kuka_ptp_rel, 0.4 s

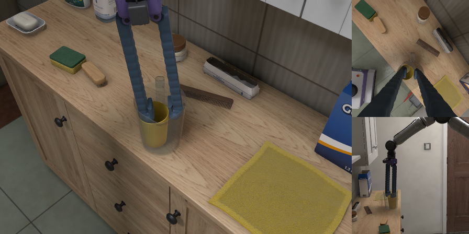R joints 56 50 74 -5 51 -53, 503 -750 116, 0 -12 -99, 0 -99 12, 34. Torso joints 197. Camera -92 -752 744, 67 -4 -74, -5 -100 1

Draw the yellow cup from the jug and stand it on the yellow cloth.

PTP_REL {A1 1.11, A2 3.29, A3 -6.20, A4 2.84, A5 6.01, A6 -2.95}
GRIP(29.3)
